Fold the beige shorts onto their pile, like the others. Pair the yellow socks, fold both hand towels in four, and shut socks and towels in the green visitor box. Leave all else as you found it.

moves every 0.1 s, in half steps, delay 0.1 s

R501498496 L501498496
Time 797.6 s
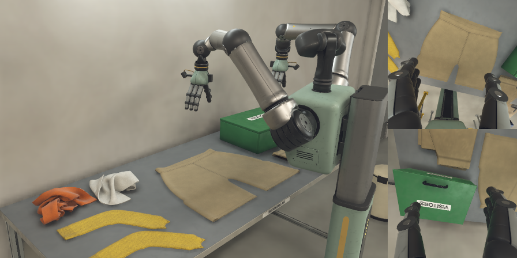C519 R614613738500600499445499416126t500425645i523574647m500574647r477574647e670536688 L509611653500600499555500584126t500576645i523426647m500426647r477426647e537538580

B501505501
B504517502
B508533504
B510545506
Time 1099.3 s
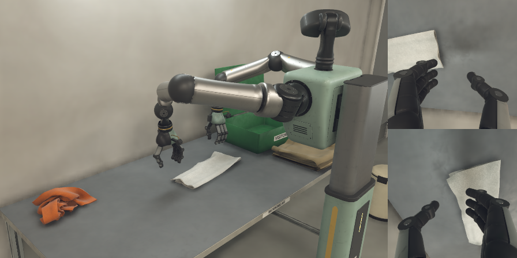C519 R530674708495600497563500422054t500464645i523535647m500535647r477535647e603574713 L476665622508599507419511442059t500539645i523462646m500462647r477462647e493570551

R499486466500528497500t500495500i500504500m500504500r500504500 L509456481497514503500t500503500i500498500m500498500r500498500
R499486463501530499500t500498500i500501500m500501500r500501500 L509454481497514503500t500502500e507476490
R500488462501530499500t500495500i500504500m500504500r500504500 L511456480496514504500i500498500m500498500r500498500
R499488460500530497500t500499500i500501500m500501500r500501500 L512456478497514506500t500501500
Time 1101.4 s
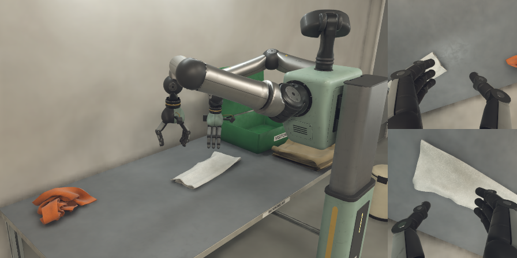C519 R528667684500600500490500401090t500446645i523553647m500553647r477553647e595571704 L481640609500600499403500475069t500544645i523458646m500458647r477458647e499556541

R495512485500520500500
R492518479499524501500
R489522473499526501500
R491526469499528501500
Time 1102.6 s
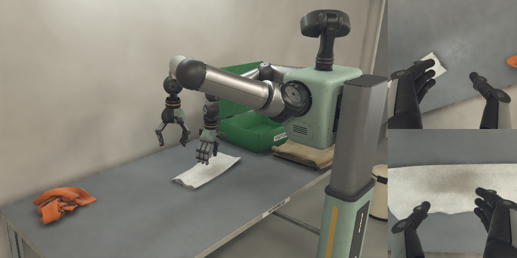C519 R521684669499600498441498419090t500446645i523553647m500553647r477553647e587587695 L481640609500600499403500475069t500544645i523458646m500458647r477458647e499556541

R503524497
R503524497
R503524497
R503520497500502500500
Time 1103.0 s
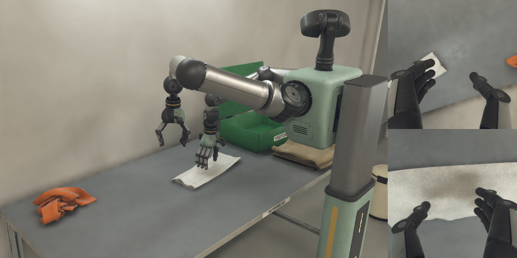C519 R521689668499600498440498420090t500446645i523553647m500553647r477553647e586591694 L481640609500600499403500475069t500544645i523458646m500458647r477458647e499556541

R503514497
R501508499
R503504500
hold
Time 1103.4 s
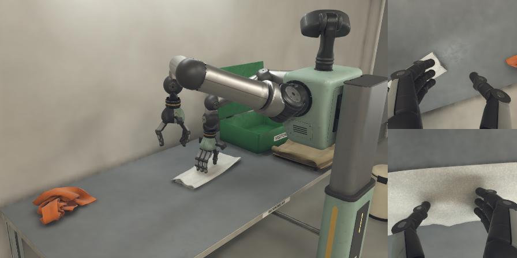C519 R521693668499600498440498420090t500446645i523553647m500553647r477553647e586592693 L481640609500600499403500475069t500544645i523458646m500458647r477458647e499556541

hold
hold
hold
R503502500
R503506500
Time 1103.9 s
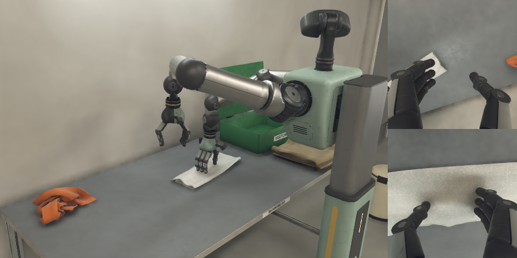C519 R521693668499600498440498420090t500446645i523553647m500553647r477553647e586593693 L481640609500600499403500475069t500544645i523458646m500458647r477458647e499556541

R503506500
R503506500
R504506498
hold
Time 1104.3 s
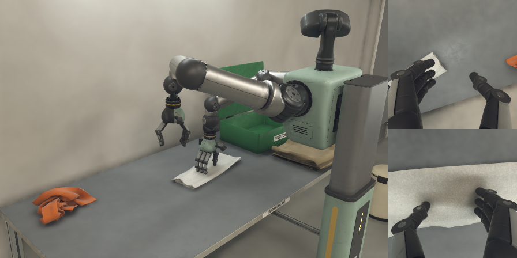C519 R521694668499600498440498420090t500445645i523553647m500553647r477553647e586594693 L481640609500600499403500475069t500544645i523458646m500458647r477458647e499556541

R503504500
R503506500500500500500
hold
Rt500500499
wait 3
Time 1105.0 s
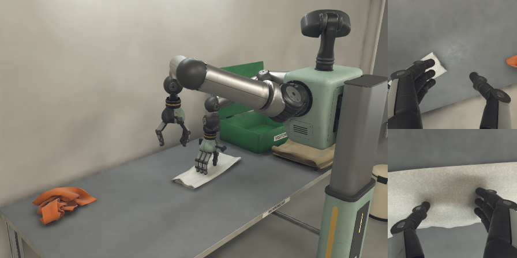C519 R521694668498600498440498420091t500445644i523553647m500553647r477553647e586594693 L481640609500600499403500475069t500544645i523458646m500458647r477458647e499556541

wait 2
R504506498
Rt500501501
hold
Rm500500499
Ri500500499
hold
Rt500502501
Rt500502500i500499500m500498500
R504504501t500507501i500495501m500495501r500496501
Rt500513500i500492501m500492501r500493500
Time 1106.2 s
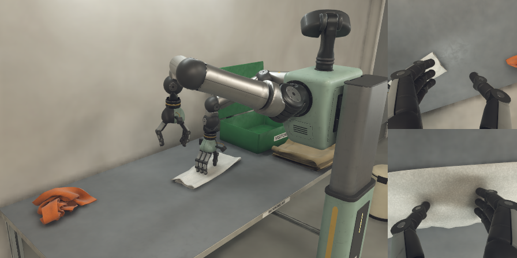C519 R521694668498600499440498420090t500445645i523553646m500553646r477553647e586594693 L481640609500600499403500475069t500544645i523458646m500458647r477458647e499556541

Rt500517500i500490501m500490501r500491501
Rt500516499r500490500
Rt500513499i500493500m500492500r500491500
Rt500510499i500494500m500493500r500492500
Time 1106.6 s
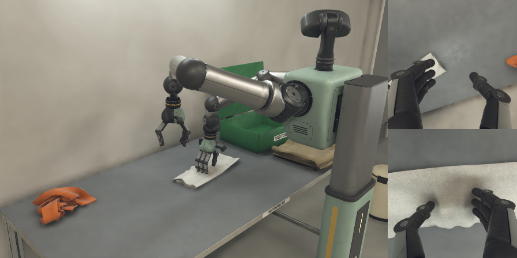C519 R521694668498600498440498420068t500459645i523544647m500545647r477547647e586594693 L481640609500600499403500475069t500544645i523458646m500458647r477458647e499556541

Rt500508499i500493499m500493499r500492500
Rt500505499
Rt500499500i500499500m500499500r500496500
Rt500492501i500503500m500503500r500500501
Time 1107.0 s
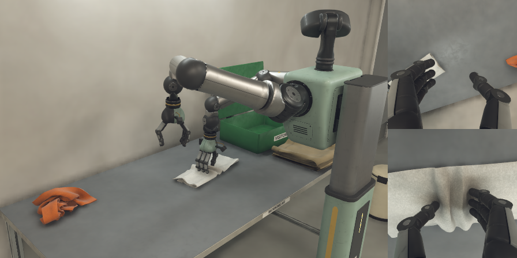C519 R521694668498600498440498420055t500466644i523538646m500539646r477542646e586594693 L481640609500600499403500475069t500544645i523458646m500458647r477458647e499556541

Rt500490501i500504500
R507504501t500490501i500504500m500504500
Rt500492500i500504500
Rt500493500i500503501m500503501
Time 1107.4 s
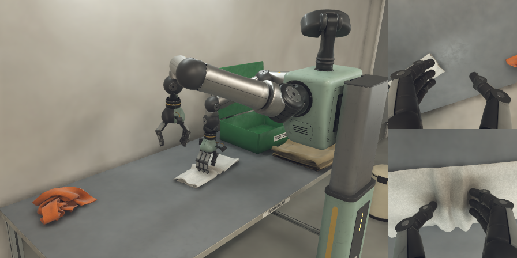C519 R521694668498600498440498420066t500458645i523541646m500542646r477543647e586594693 L481640609500600499403500475069t500544645i523458646m500458647r477458647e499556541

hold
Rt500502500i500498500m500498500r500497500
Rt500507500i500497500m500497500
Rt500513499i500494499m500494499r500494499
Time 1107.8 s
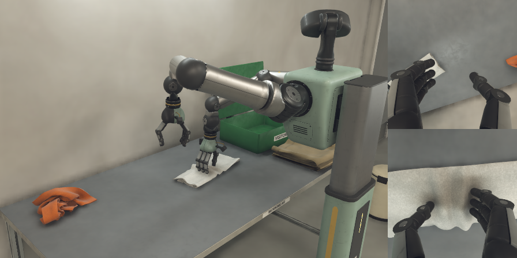C519 R521694668498600498440497420069t500455645i523542646m500542647r477543647e586594693 L481640609500600499403500475069t500544645i523458646m500458647r477458647e499556541

Rt500518498i500491499m500491499r500491499
Rt500516498i500491499m500491499r500490499
Rt500514498i500491500m500491500r500490500
R504504501t500510499i500491500m500491500r500490500
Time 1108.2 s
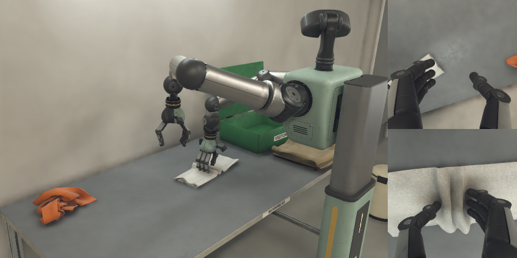C519 R521695668498600498440498420044t500472643i523534646m500533646r477535645e586594693 L481640609500600499403500475069t500544645i523458646m500458647r477458647e499556541

Rt500505500
R504506501
Rt500500501i500497500m500497500 L503498500
R507504501t500499501r500497501
Rt500497501i500500501m500499500r500498501
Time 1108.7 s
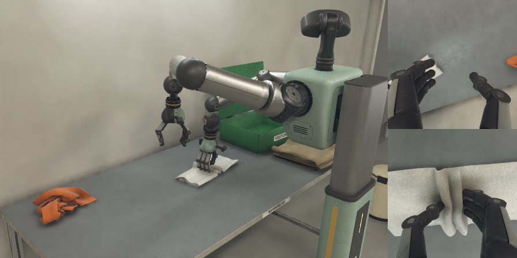C519 R521695668498600498440497420035t500475643i523527646m500528646r477530645e587594693 L481640609500600499403500475069t500544645i523458646m500458647r477458647e499556541

Rt500496502i500499501m500499501r500499501
Rt500499501i500501500m500500501r500500501
Rt500504500i500498500m500498500r500498500
Rt500509498i500496499m500496499r500496500
Rt500513496i500493499m500493498r500493499
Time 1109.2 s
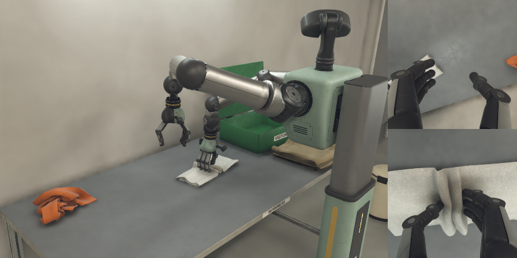C519 R521694668498600498440497420034t500476644i523527646m500527646r477529646e587594694 L481640609500600499403500475069t500544645i523458646m500458647r477458647e499556541

Rt500513496i500493499m500492498r500492499
R504504501t500511497i500494499m500493499r500492499
R506504503t500508498i500494499m500494499r500493499
Rt500507498i500495499m500494499
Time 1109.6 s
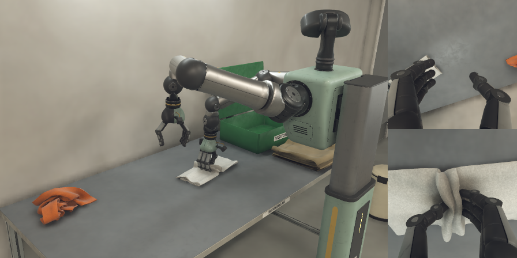C519 R521695668498600498440498420019t500486641i523521645m500522645r477523645e587594694 L481640609500600499403500475069t500544645i523458646m500458647r477458647e499556541

Ri500495499m500493499r500494499
Rt500506498
R504506501i500496499r500495500
Rt500507498m500494499r500495500
Ri500496499m500494499
R506504503
Rt500507498i500496500m500493499r500495500
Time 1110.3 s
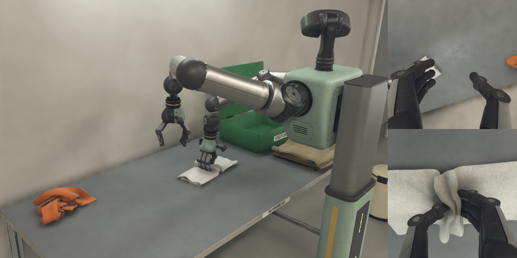C519 R521695669498600498440497420016t500487642i523518645m500520646r477520645e587594694 L481640609500600499403500475069t500544645i523458646m500458647r477458647e499556541

Ri500496500
Rr500495499
R507506501t500508497i500495499m500492498r500494499
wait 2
R506504503
Ri500495499
hold
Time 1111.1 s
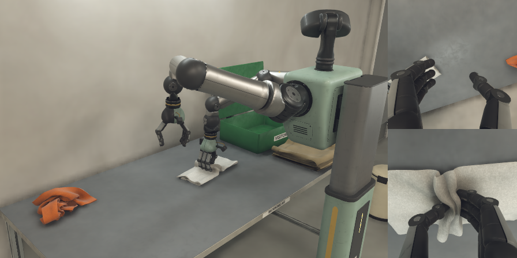C519 R521694669498600498440498420015t500488642i523516646m500520646r477519645e587594694 L481640609500600499403500475069t500544645i523458646m500458647r477458647e499556541

Rt500509497m500492498
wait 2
Rt500507497
Rt500501500i500499500m500496499r500498500
Rt500493502i500503501m500499500r500501501
Rt500491502i500504501m500501500r500502501
Rt500491502r500502501
Rt500492501i500504500
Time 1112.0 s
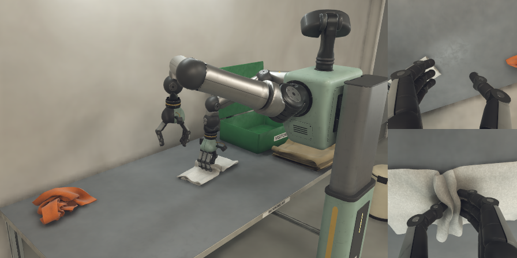C519 R522694669498600498440498420023t500481644i523519646m500521646r477520646e587594694 L481640609500600499403500475069t500544645i523458646m500458647r477458647e499556541

R504506498t500491501i500506500m500502500r500504501
Rt500491502i500507501m500503501r500505502
R504504498t500491501i500508501m500505501r500507502
Rt500492501i500508501m500506501r500509502
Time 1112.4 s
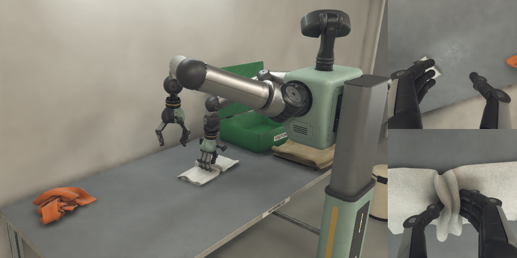C519 R522694669498600499440498420032t500473645i523524646m500523647r477521646e587594694 L481640609500600499403500475069t500544645i523458646m500458647r477458647e499556541

Rr500509501
Rm500504500r500509501
R503504497t500494500i500505500m500506500r500510501
Ri500505500r500510501
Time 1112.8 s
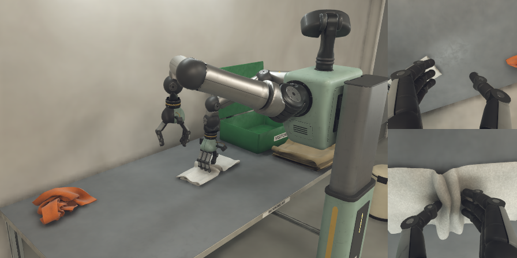C519 R521694669498600499440498420041t500469645i523529647m500528647r477527646e587594694 L481640609500600499403500475069t500544645i523458646m500458647r477458647e499556541

Rt500493500i500507500m500507500r500511501
Rm500506500r500510501
Rt500493500i500507500m500507500r500511501
Ri500505500
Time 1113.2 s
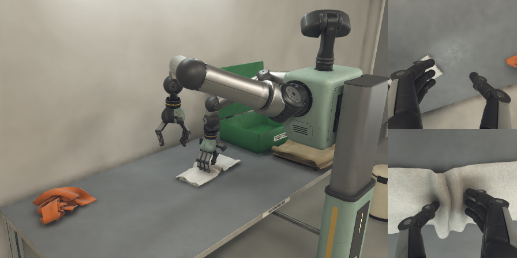C519 R521694669498600499440498420054t500463645i523535646m500535647r477535647e587594694 L481640609500600499403500475069t500544645i523458646m500458647r477458647e499556541

Rt500493500i500506500m500506499r500510500
R504504496
Rt500493500i500506500m500506499r500509500
hold
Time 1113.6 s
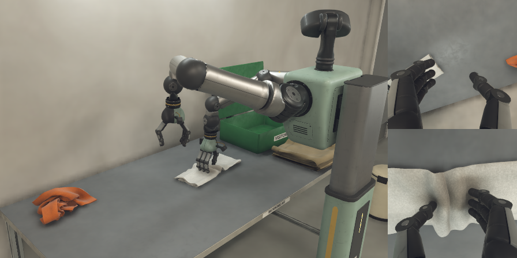C519 R521694669498600499440498420065t500458645i523540646m500540646r477542646e587594694 L481640609500600499403500475069t500544645i523458646m500458647r477458647e499556541

R503504497t500493500i500506500m500502501r500507500
Rt500498500i500503500m500500501r500504500
Rt500506500i500497500m500496501r500497500
Rt500513499i500492500m500493500r500493500
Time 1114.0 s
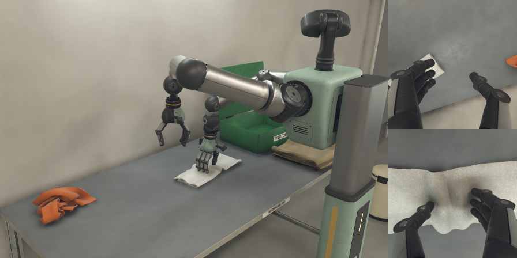C519 R521694669498600499440498420070t500455645i523544646m500542647r477545646e586594693 L481640609500600499403500475069t500544645i523458646m500458647r477458647e499556541

Rt500518498i500489500m500491500r500489500
Rt500516498m500492499
Rt500509499i500495500m500495500r500494500
Rt500497501i500502500m500502500r500500501
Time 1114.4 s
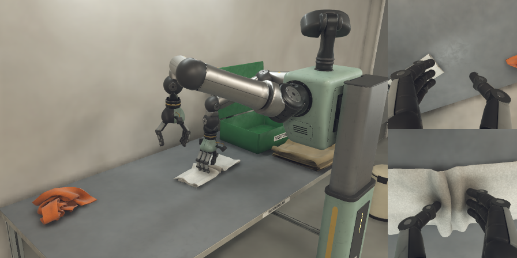C519 R521694668498600498440498420046t500471643i523534646m500534646r477537646e586594693 L481640609500600499403500475069t500544645i523458646m500458647r477458647e499556541

R506506500t500487502i500507501m500507501r500505501
Rt500485501i500508500m500508500r500506500
Rt500485501i500508500m500508500r500506501
Rt500487500i500507500m500507500r500506501
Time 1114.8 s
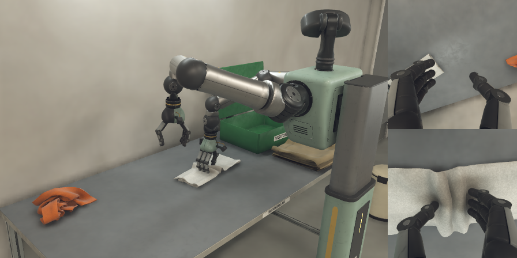C519 R521694669498600498440498420063t500460645i523541647m500541646r477540646e587594694 L481640609500600499403500475069t500544645i523458646m500458647r477458647e499556541

Rt500490500r500505501
Rt500492500i500504500m500504500r500505501
R503504497t500492500i500505500m500505500r500507500
Rm500505500r500507500
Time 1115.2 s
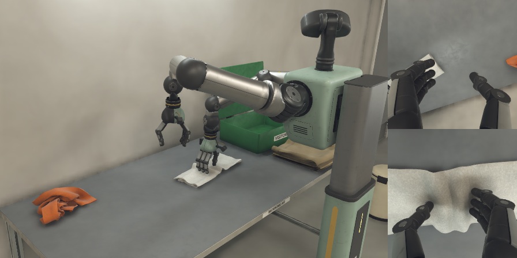C519 R521694669498600498440498420077t500451645i523546647m500545647r477543647e587594694 L481640609500600499403500475069t500544645i523458646m500458647r477458647e499556541

Rt500493500i500506500m500507500r500510500
Ri500505500
Rt500494500i500507500m500507500r500510500
hold
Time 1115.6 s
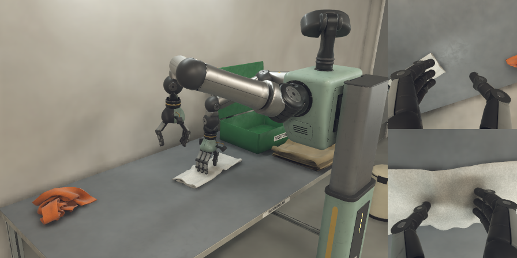C519 R521694668498600498440498420089t500446645i523551647m500552647r477551646e586594693 L481640609500600499403500475069t500544645i523458646m500458647r477458647e499556541

Rt500494499i500506499m500506499r500508499
R503502497i500505499
R503504497r500505500
Rt500497500i500502500m500502500
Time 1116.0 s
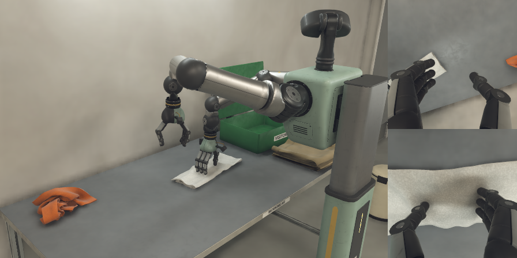C519 R521695668499600498440498420096t500443644i523556646m500556646r477556646e586594693 L481640609500600499403500475069t500544645i523458646m500458647r477458647e499556541

Ri500501500r500502500
Rt500503501i500498501m500498501r500498501
Rt500509501i500495501m500494501r500495501
Rt500515501i500492501m500491501r500492501
Rt500518501i500490501m500490501r500490501
Rt500515500
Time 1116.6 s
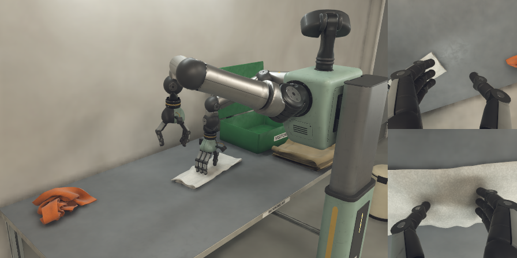C519 R521694668498600498440498420085t500450645i523552647m500552647r477553647e586594693 L481640609500600499403500475069t500544645i523458646m500458647r477458647e499556541

Rt500508500i500496500
Ri500498500m500497500
Rt500501500i500498500r500496500
R503498500500500500500t500498500i500499500r500497500
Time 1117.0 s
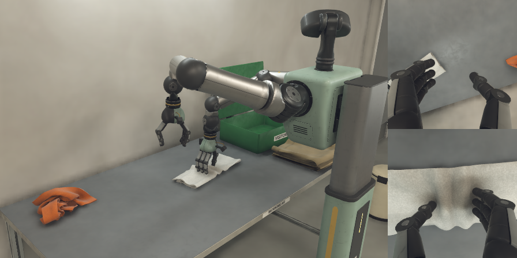C519 R521694668498600498440498420072t500458645i523547647m500547647r477549647e586594693 L481640609500600499403500475069t500544645i523458646m500458647r477458647e499556541

R504498501t500500499i500496499m500496499r500494499
R506496500r500495500
R506490500
R506486500i500498500m500497500r500497500
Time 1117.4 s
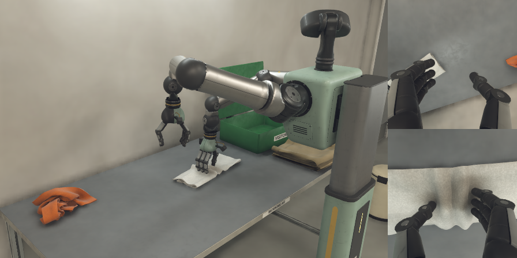C519 R521694668498600498440498420068t500458645i523544646m500544646r477545646e587593694 L481640609500600499403500475069t500544645i523458646m500458647r477458647e499556541

R503488500i500498500r500497500
R503490500t500495500i500502500m500501500r500501500
Rt500492500i500506500m500506500r500505500
Rt500489500i500509500m500509500r500509500
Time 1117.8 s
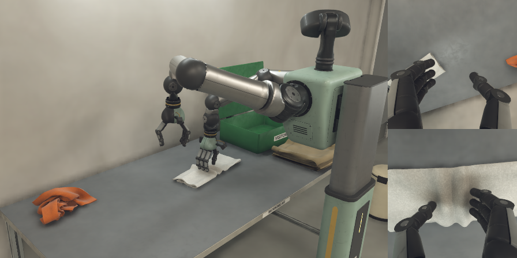C519 R521692668498600498440498420068t500457644i523543646m500543646r477543647e587592694 L481640609500600499403500475069t500544645i523458646m500458647r477458647e499556541

Rt500490500i500509500m500509500r500509500
hold
Rt500506500i500495500m500495500r500495500
Rt500511500i500490500m500490500r500490500
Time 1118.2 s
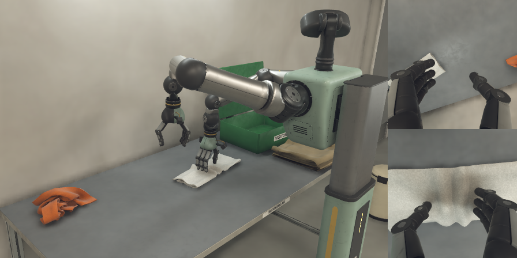C519 R521692668498600498440498420087t500447645i523552646m500552647r477552647e587592694 L481640609500600499403500475069t500544645i523458646m500458647r477458647e499556541

Rt500514500i500488500m500488500r500488500
Rt500500501i500499500m500500501r500501500
Rt500501500i500499500m500499500r500499500
Rt500494500i500498500m500498500r500498500
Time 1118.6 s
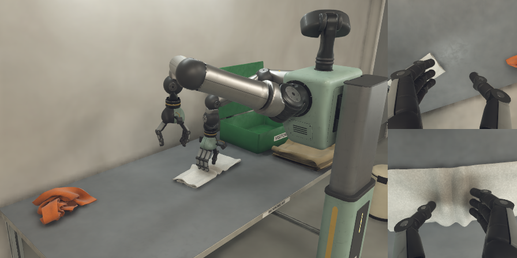C519 R521692668498600498440498420071t500455645i523544646m500544647r477545647e587592694 L481640609500600499403500475069t500544645i523458646m500458647r477458647e499556541

Rt500499500i500495500r500495500
Rt500503500i500495500m500495500r500495500
Ri500496500m500495500r500495500
Rt500505500i500497500
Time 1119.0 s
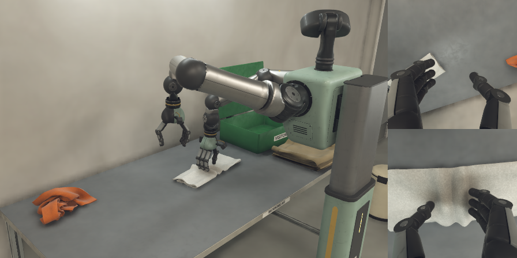C519 R521692668498600498440498420065t500456645i523539646m500539647r477539647e587592694 L481640609500600499403500475069t500544645i523458646m500458647r477458647e499556541

Rt500505500m500498500
Ri500498500m500498500r500498500
R503500500t500509499i500495500m500495500r500495500
R503504500t500502500i500499500m500500499r500500499
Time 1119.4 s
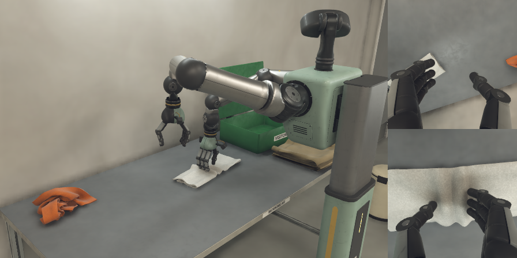C519 R521692668498600498440498420057t500461645i523536647m500536647r477536647e587592694 L481640609500600499403500475069t500544645i523458646m500458647r477458647e499556541

R503506500i500501500m500501500r500501500
R503506500i500502500
R504506498
R504506498
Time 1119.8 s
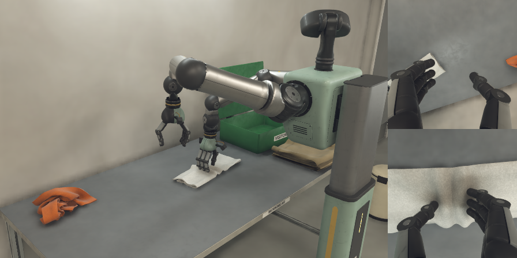C519 R521693668498600498440498420057t500462645i523536646m500537647r477537647e587593694 L481640609500600499403500475069t500544645i523458646m500458647r477458647e499556541

R504506498
R503506500
R503506500t500499500
R503506500
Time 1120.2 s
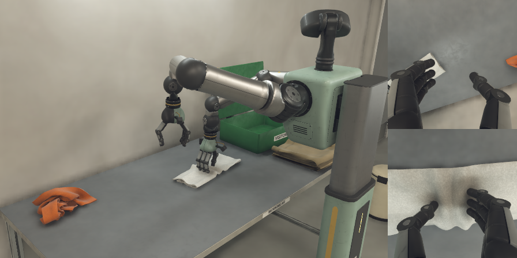C519 R521694668498600498440498420057t500462645i523536646m500537647r477537646e586594693 L481640609500600499403500475069t500544645i523458646m500458647r477458647e499556541

hold
Ri500501500
Rt500499500
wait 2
Rt500502500i500498500m500498500r500498500
R504504501t500505500m500497500
Rt500511498i500494499m500494499r500494499
Rt500516497i500492499m500492499r500492499
Rt500516497i500491499m500491499r500491499
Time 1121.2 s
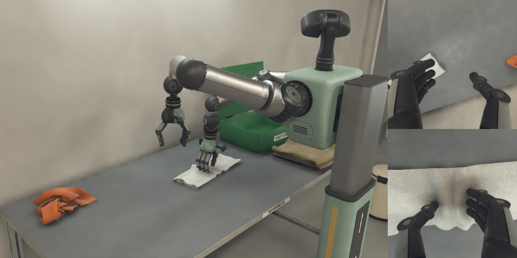C519 R521694668498600498440497420050t500466644i523534646m500534646r477534646e587594693 L481640609500600499403500475069t500544645i523458646m500458647r477458647e499556541

R504504501i500493500m500492499r500492500
Rt500509499i500493500m500493499r500492500
R506504503t500504500
Rt500500501m500497500
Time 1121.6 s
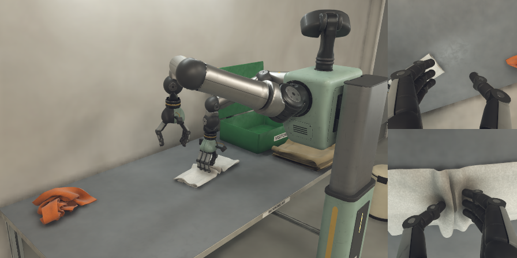C519 R521695668498600498440497420029t500479642i523525646m500526645r477526645e587594694 L481640609500600499403500475069t500544645i523458646m500458647r477458647e499556541

Rm500498501r500497501
Rt500498501r500498501
R506506503t500496502i500500501m500500501r500500501
Rt500495502r500500501
Rt500499501
R506504503t500503500i500499500m500498500r500498500
hold
R506506503t500506498i500497499m500496499r500496499
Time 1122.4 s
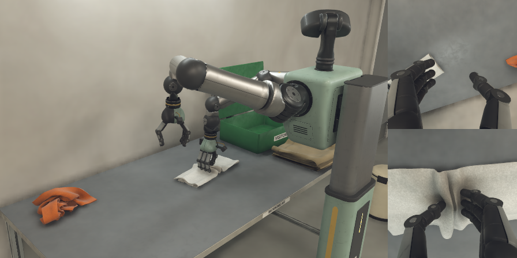C519 R521695668498600498440497420027t500479644i523524646m500524646r477524646e587594694 L481640609500600499403500475069t500544645i523458646m500458647r477458647e499556541

Rt500510497i500494499m500493499r500494499
Rt500512496i500493499m500492498r500493499
R506504503i500494499
Rt500509497i500495499m500493498r500494499
R506504503i500495499r500495500
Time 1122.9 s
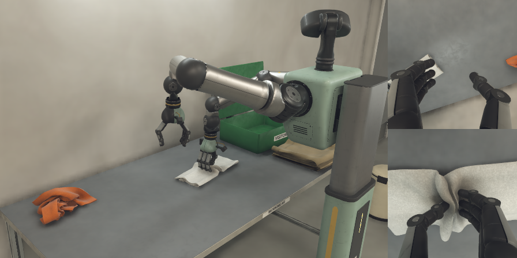C519 R521695668498600498440497420016t500486642i523519645m500520645r477519645e587594694 L481640609500600499403500475069t500544645i523458646m500458647r477458647e499556541

Rt500507498m500493499r500495500
R504504504t500507498
Rt500508498m500493499r500496500
Rt500508497i500496499r500496499
R507506504m500492498r500495499
Rt500509497i500495499
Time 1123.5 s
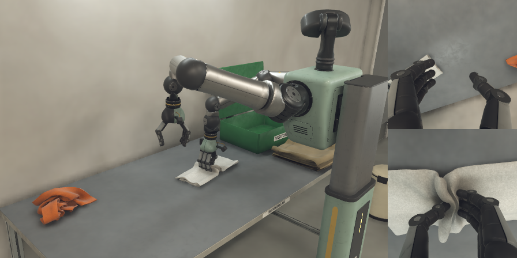C519 R521695669498600498440497420014t500487642i523516645m500519646r477516645e587594694 L481640609500600499403500475069t500544645i523458646m500458647r477458647e499556541

R504504504
hold
hold
Rm500491498r500495499
hold
Ri500495499
Rt500509496
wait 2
R504498501
R506496503
